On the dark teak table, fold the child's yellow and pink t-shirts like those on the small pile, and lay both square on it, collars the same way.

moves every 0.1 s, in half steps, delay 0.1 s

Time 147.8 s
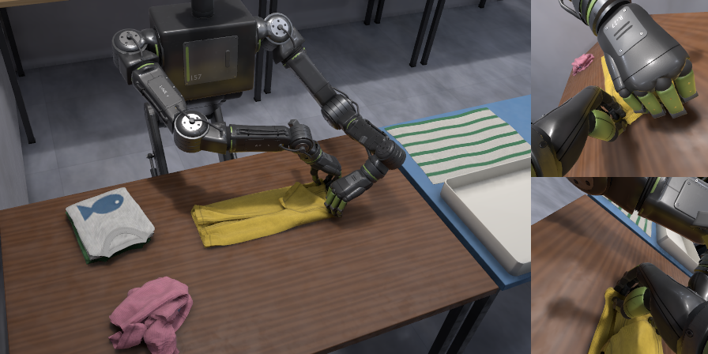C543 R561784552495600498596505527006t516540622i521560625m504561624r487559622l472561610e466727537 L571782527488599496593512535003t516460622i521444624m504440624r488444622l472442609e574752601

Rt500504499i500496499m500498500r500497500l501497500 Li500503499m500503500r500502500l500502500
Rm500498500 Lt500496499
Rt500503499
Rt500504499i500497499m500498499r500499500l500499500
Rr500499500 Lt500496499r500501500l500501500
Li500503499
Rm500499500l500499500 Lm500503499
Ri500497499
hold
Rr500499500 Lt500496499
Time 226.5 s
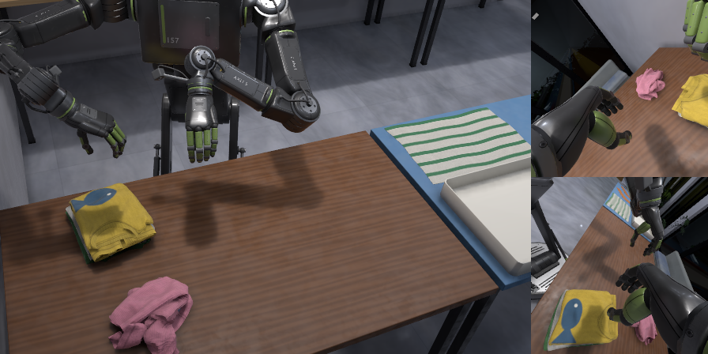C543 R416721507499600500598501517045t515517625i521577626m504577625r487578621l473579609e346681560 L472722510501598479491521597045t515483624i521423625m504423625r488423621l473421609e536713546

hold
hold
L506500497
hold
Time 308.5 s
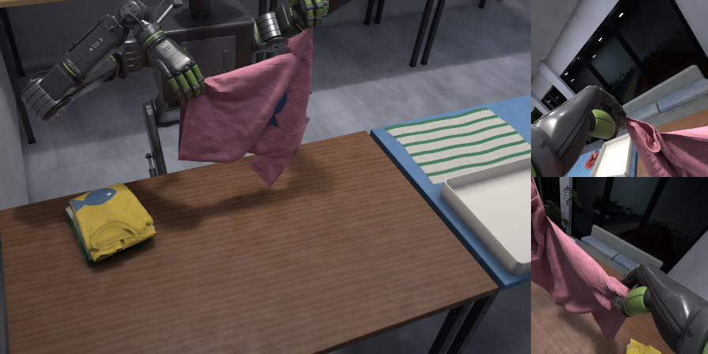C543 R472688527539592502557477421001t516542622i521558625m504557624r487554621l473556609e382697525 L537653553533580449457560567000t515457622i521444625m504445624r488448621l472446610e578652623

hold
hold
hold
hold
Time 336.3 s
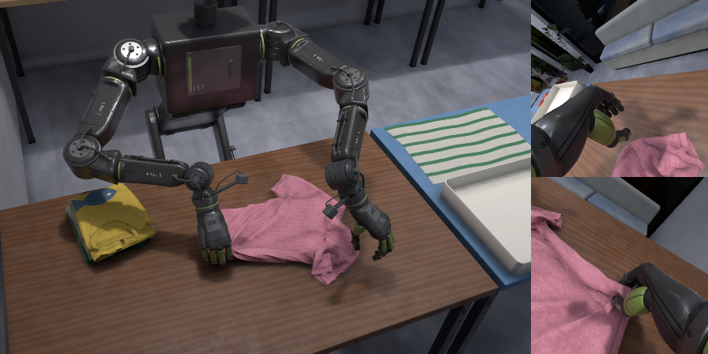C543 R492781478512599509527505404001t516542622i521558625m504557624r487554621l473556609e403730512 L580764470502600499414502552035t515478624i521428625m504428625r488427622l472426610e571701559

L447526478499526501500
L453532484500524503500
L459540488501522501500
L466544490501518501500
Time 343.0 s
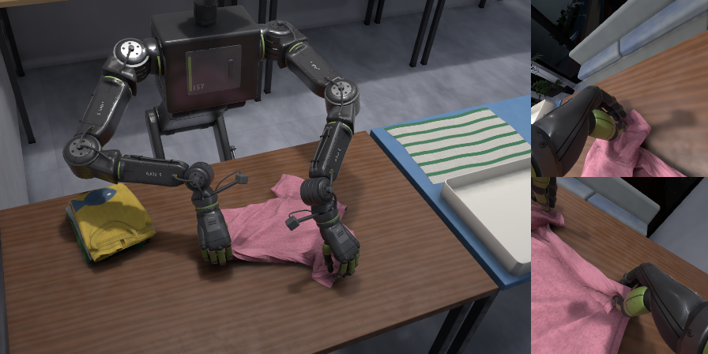C543 R492781478512599509527505404001t516542622i521558625m504557624r487554621l473556609e403730512 L562778466501600499432502574008t515465624i521442625m504441625r488444622l472442609e566709556

hold
Lt500504500i500496500m500496500r500496500l500495500
L501496501
hold
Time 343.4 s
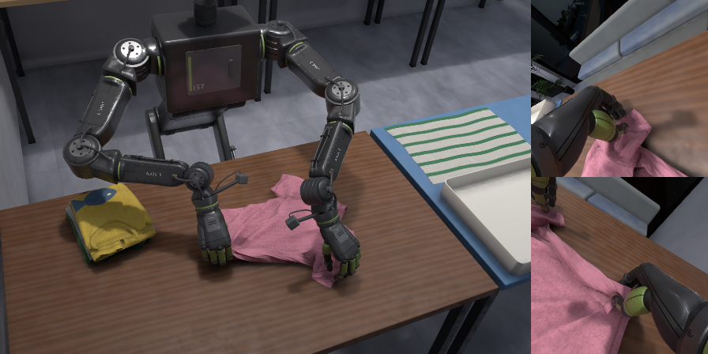C543 R492781478512599509527505404001t516542622i521558625m504557624r487554621l473556609e403730512 L563778466501600499432502573017t515469625i521437625m504437625r488437622l472435609e566709556

L500496503
Lt500504500i500497500m500497500r500496500l500496500
hold
hold
hold
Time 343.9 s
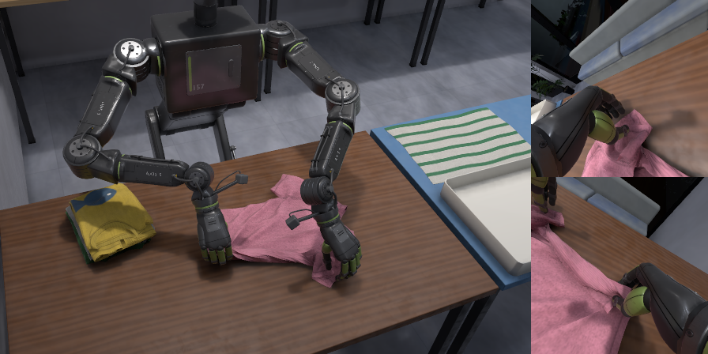C543 R492781478512599509527505404001t516542622i521558625m504557624r487554621l473556609e403730512 L563778466501600499432502573025t514474625i521433626m504433626r488432622l472430609e566709556

Lt501503500i500496500m500496500r500497500l500497500
L500496503r500497500
hold
hold
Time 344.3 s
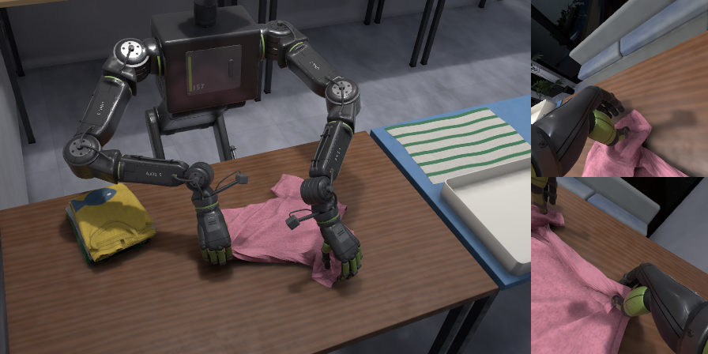C543 R492781478512599509527505404001t516542622i521558625m504557624r487554621l473556609e403730512 L563778466501600499432502573031t515476625i521430626m504429626r488429622l472428609e567709556

Lt500504500i500497500m500497500r500496500l500496500
L501496504
hold
hold
Lt500504500i500496500m500496500r500497500l500497500
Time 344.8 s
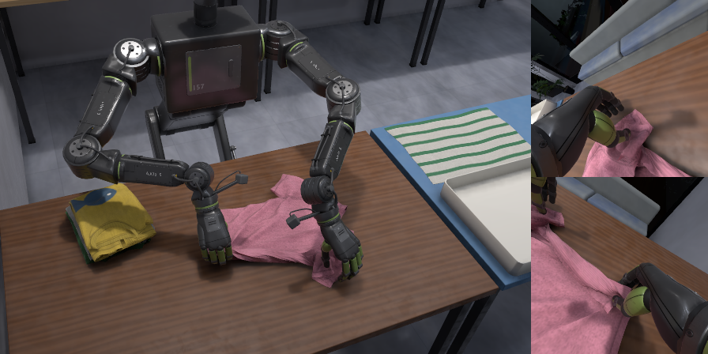C543 R492781478512599509527505404001t516542622i521558625m504557624r487554621l473556609e403730512 L563777466501600499432502573037t515479624i521427626m504427626r488426622l472424609e567709557

hold
Ll500497500
hold
L500500503
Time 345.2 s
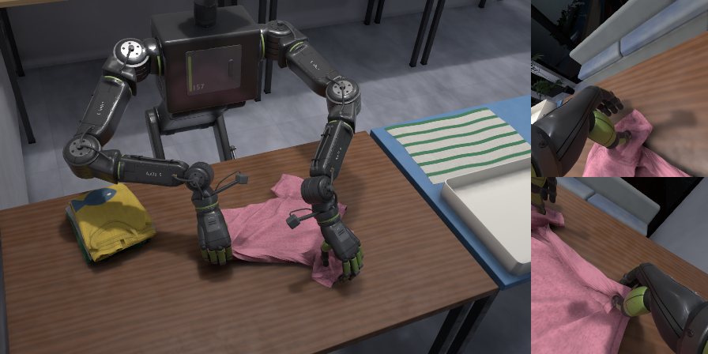C543 R492781478512599509527505404001t516542622i521558625m504557624r487554621l473556609e403730512 L563777466501600499432502573045t515483624i522423626m504423626r487423622l472421609e567709557

L500510503
L500516503
L500516503
L501512501
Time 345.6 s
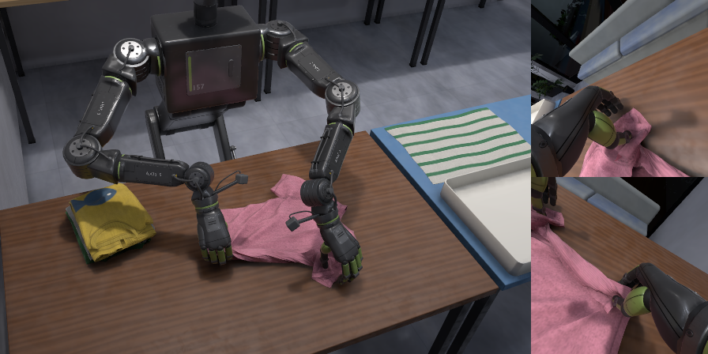C543 R492781478512599509527505404001t516542622i521558625m504557624r487554621l473556609e403730512 L563780466501600499432502573045t515483624i522423626m504423626r487423622l472421609e567710556

L501510501
L499506501
hold
hold
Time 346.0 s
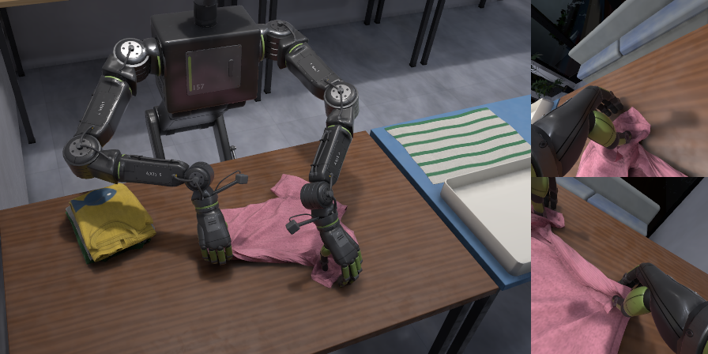C543 R492781478512599509527505404001t516542622i521558625m504557624r487554621l473556609e403730512 L563782466501600499432502573045t515483624i522423626m504423626r487423622l472421609e566711556

hold
Lt501499500i499501500m500501500r500503500l500504500
L498502504t501494499i499503499m500502499r500506500l500506500
Lt501495500i500505500m500505500r500504500l500504500
Li500502500m500501500r500504500l500503500
Lt501493500i500503500m500502500l500503500
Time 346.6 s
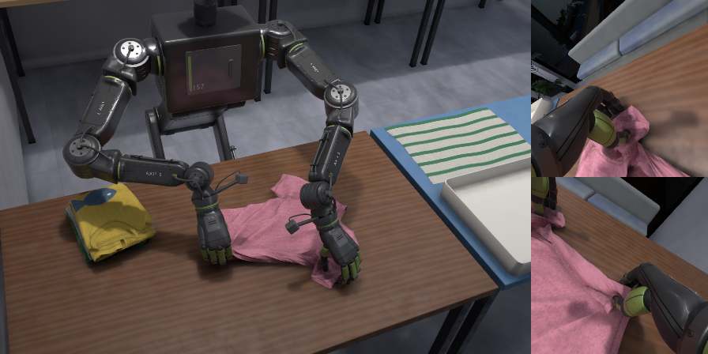C543 R492781478512599509527505404001t516542622i521558625m504557624r487554621l473556609e403730512 L563782466501600499432502573038t515480624i521427625m504426625r488428622l472426609e566712556

Lt500499500i500501500r500504500l500504500
Lt500495499i500503499m500503499l500504500
Lt500499500i500501500m500501500
Lt501494499i500503500m500501500r500501500
Lt501491499i500504500m500502500
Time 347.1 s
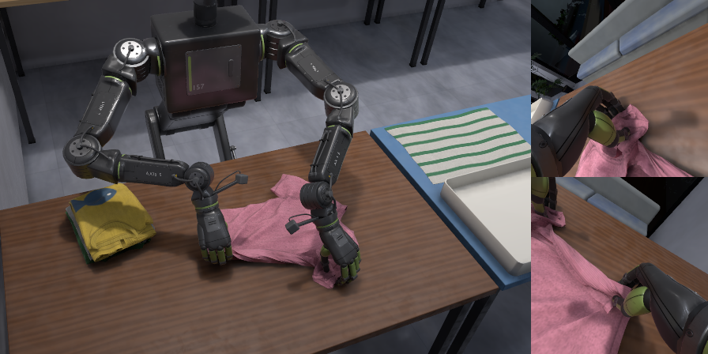C543 R492781478512599509527505404001t516542622i521558625m504557624r487554621l473556609e403730512 L563782466501600499432501573033t515476624i521429625m504428625r488432622l472430609e566712556

Lt501490498i500505499r500501500
Lt501491498i500505499m500504499r500502500l501502500e497496500
L500500503t500494499r500503500l501503500
Li500503500m500503500
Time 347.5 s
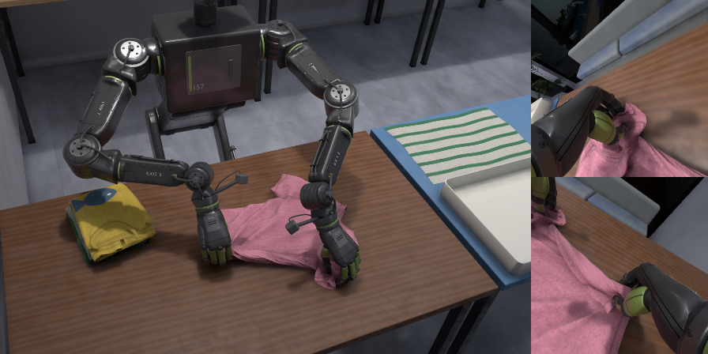C543 R492781478512599509527505404001t516542622i521558625m504557624r487554621l473556609e403730512 L563783466501600499432502573017t516466622i521435624m504431624r488434622l473432609e566711556

Lt500497500r500502500l500502500
L500498503t500497500i500502500m500502500r500502500l500502500
L500498503i500503500m500503500r500503500l500502500
L500498503t500497500r500503500l500503500
Li500503500m500503500r500503500
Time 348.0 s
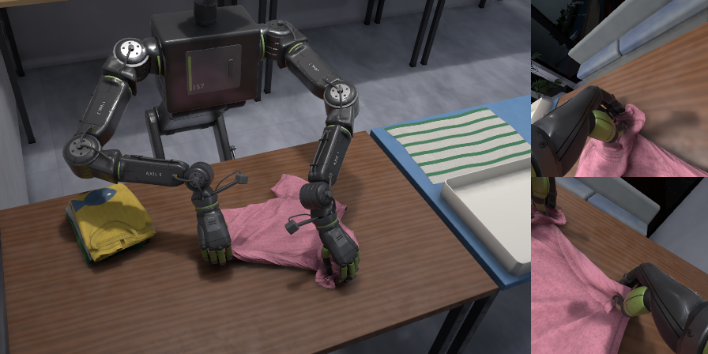C543 R492781478512599509527505404001t516542622i521558625m504557624r487554621l473556609e403730512 L563783466501600499432502573011t516463622i521438624m504434625r488437622l473435609e566711556

L500498503t500497499l500503500
Lt500497499i500503499m500503499r500503500
L500498503t500497499l500502500
Lm500502500
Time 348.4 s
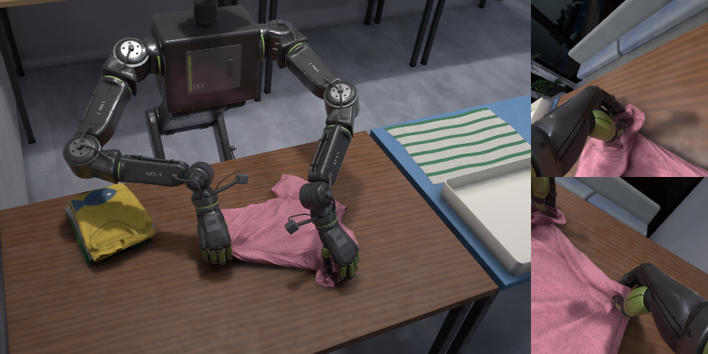C543 R492781478512599509527505404001t516542622i521558625m504557624r487554621l473556609e403730512 L563783467501600499432502573007t516461622i521440624m504437624r488440622l473438609e566711556

hold
L500498503t500498500l500501500
Lt500497500i500502500
Lm500501500r500501500
Lt500497499m500502500l500501500
Lt500496499i500503500r500502500l500502500
Lm500502500
Li500504499r500502500
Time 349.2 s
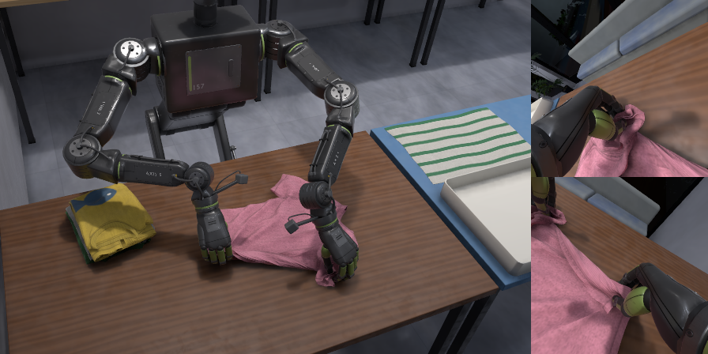C543 R492781478512599509527505404001t516542622i521558625m504557624r487554621l473556609e403730512 L562782467501600499432502573003t516459622i521442625m504440625r488444622l472442609e566711556

Lt500495499m500502500r500502500l500501500
Li500504499l500501500
Lm500502499
Li499505499m500502499r500501500l500502500
Lt500494498m500502499r500501500
hold
Lm500502500r500501500
L500496500
L501492499497502497500
L503484494493504495500i500505498r500501500l500501500
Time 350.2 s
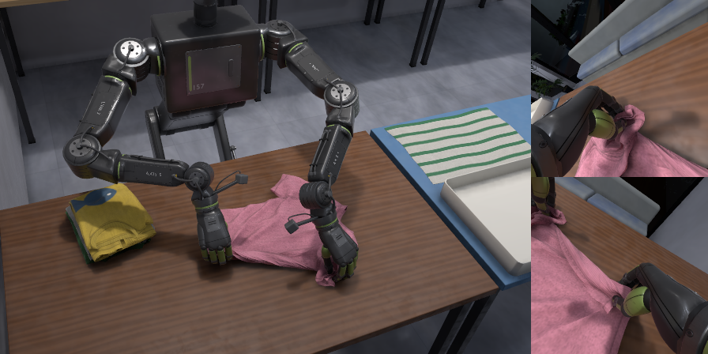C543 R492781478512599509527505404001t516542622i521558625m504557624r487554621l473556609e403730512 L562782467501600499432502573002t516459623i520442625m504442625r488446622l472444609e566711556

L505478490490504492500m501502499
L508476485489506491500
L508478479488508490500
L510482478485508489500
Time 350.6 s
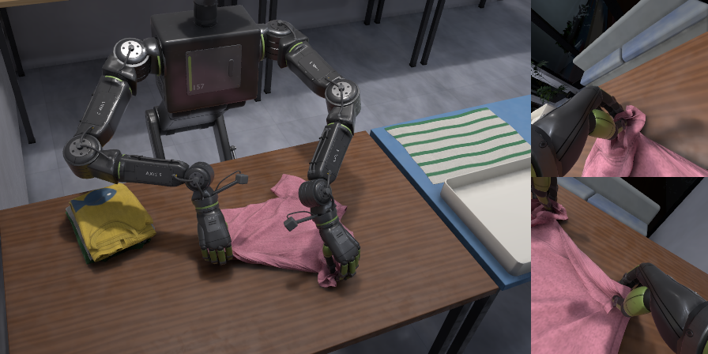C543 R492781478512599509527505404001t516542622i521558625m504557624r487554621l473556609e403730512 L564778463507599492436511576001t516459623i521443625m504443625r488447622l472445609e567709556

L508486476486508491500t500493498
L508492479490506492500
L506494483492504494500
L503496492493504495500
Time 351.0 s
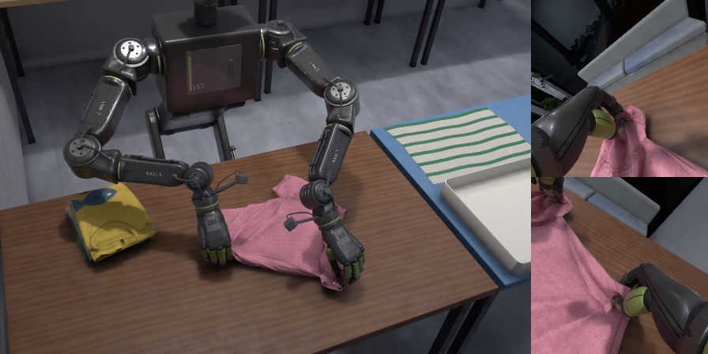C543 R492781478512599509527505404001t516542622i521558625m504557624r487554621l473556609e403730512 L566776458513598483440521578001t516459623i521442625m505443625r488447622l472445609e566710556

hold
L503498503
hold
hold
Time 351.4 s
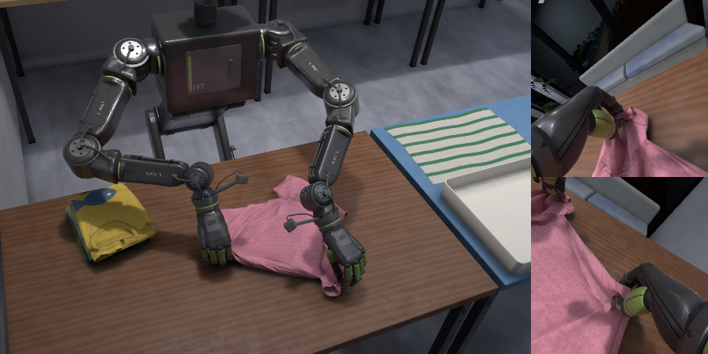C543 R492781478512599509527505404001t516542622i521558625m504557624r487554621l473556609e403730512 L567776456515597480442524578001t516459623i521442625m505443625r488447622l472445609e566710556

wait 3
L498490504
L497480508500502500500e507482505
L497470514499504499500
L496464520497506497500
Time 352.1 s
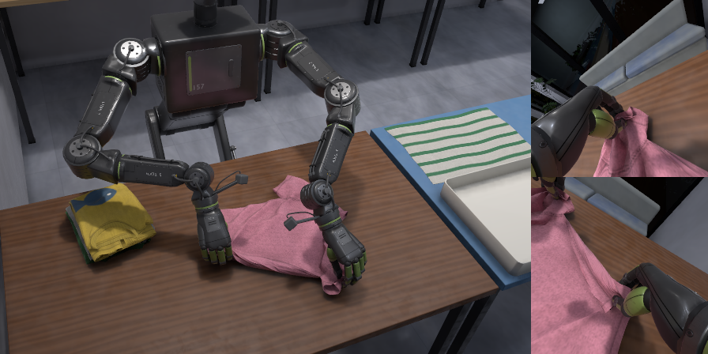C543 R492781478512599509527505404001t516542622i521558625m504557624r487554621l473556609e403730512 L566774457514597480443524578001t516459623i521442625m505443625r488447622l472445609e567708556

L495460527497506497500
L493460531496508498500
L490464534496508498500
L488468538494506497500
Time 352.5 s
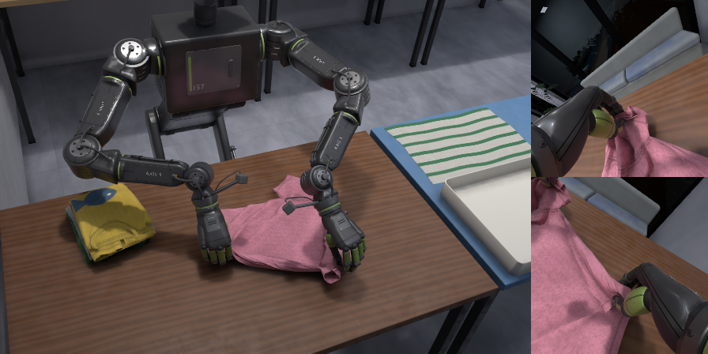C543 R492781478512599509527505404001t516542622i521558625m504557624r487554621l473556609e402730512 L565765463515596476448528581001t516458623i521442625m505443625r488447622l472445609e575701562

L487468542493506495500e528474528
L487472545493506495500
L485478546493506495500
L484482547492506497500
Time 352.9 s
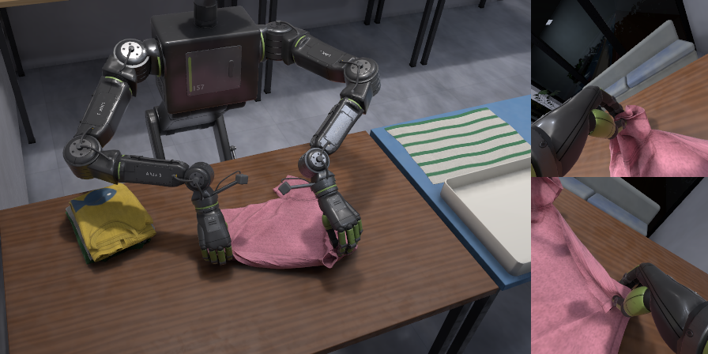C543 R492781478512599509527505404001t516542622i521558625m504557624r487554621l473556609e402730512 L562759471518594471453534581001t516458623i521442625m505443625r488447622l472445609e581697569

L485492549492506497500
L485498549493506495500e520496525
L484504550493506495500
L484506550493506495500
